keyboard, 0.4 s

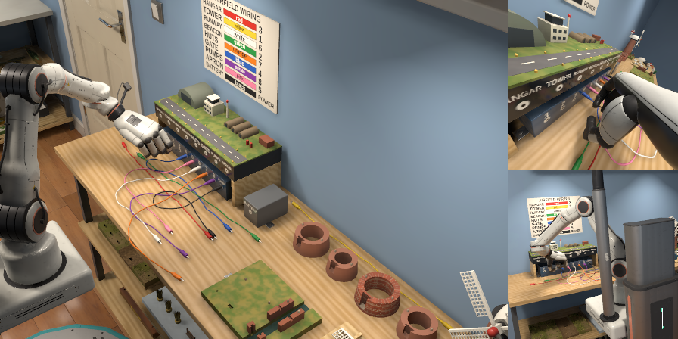R -324 1125 1657, 30 94 15, 81 -16 -56, 11, tips 24 44 155, 25 90 157, 9 62 105, -14 57 94, -30 55 84. Base. Camera 1181, 0 59 81, 100 0 0

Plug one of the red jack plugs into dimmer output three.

> a40 f5 w29 i1 q16 j2 x1
